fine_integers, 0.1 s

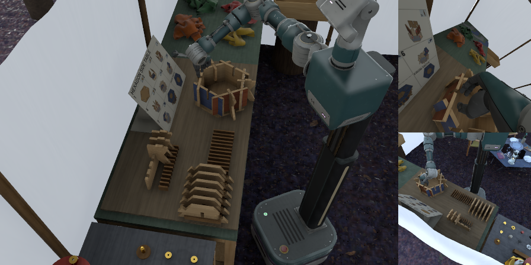R 331 -579 1010, 0 1 -100, -51 -86 0, 21, tips 15 29 125, 23 65 126, 6 65 126, -10 40 64, -21 38 59. Base. Camera 739 680 2191, -18 -60 -78, -94 34 -4
33117,-57859,100969,-30238,8341,29,2149,1475,2864,12466,2327,6511,12560,636,6516,12565,-1008,4010,6409,-2106,3838,5853,0,0,0

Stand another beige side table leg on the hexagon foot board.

35966,-54861,100991,-31139,3385,67,2129,1469,2880,12467,2329,6503,12561,636,6590,12573,-1009,4011,6577,-2052,3840,5910,-2,0,0
